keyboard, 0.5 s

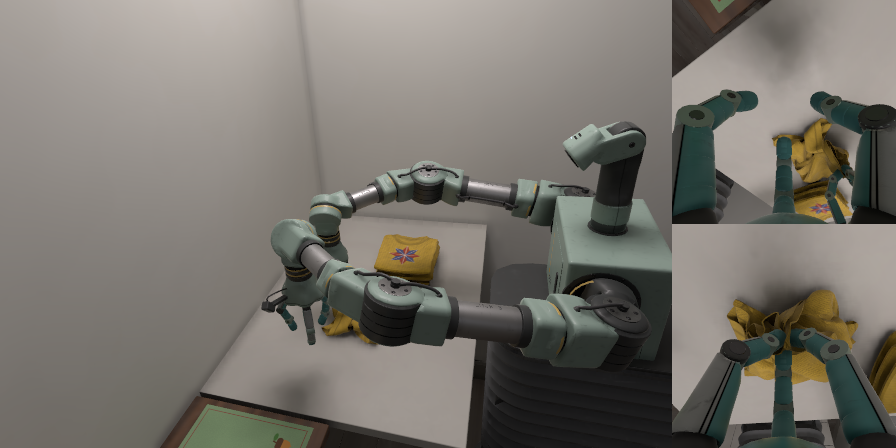R -78 772 1043, 0 100 0, 81 0 59, 2, tips 0 -6 147, 8 7 148, -10 5 143. L -131 710 816, 0 100 0, -95 0 31, 58, tips 0 37 146, 32 -18 147, -32 -18 147. Base. Camera 871, -5 48 88, 100 10 0

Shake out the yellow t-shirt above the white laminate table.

R> d34 r50 w27 e11 z36
